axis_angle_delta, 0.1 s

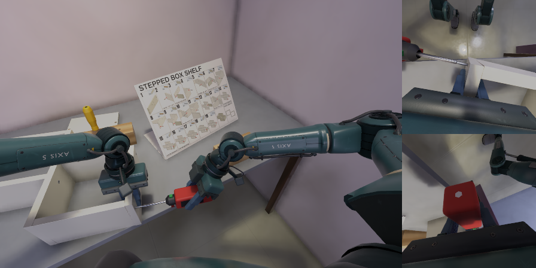R 380 -102 76, 0 59 -81, -98 14 10, 42. L 431 49 69, -19 3 -98, 14 99 0, 18. Base. Head -22 42. Camera 107 -31 578, 69 -28 -67, -37 -93 0

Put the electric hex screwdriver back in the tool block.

right position: -0.1 -0.6 0.1; rotation: 0.53 -0.04 0.85 0.5; gripper: 3.2
left rotation: 0.04 0.01 -1.00 0.5; gripper: 0.0
base: 0.0 0.0 0.0
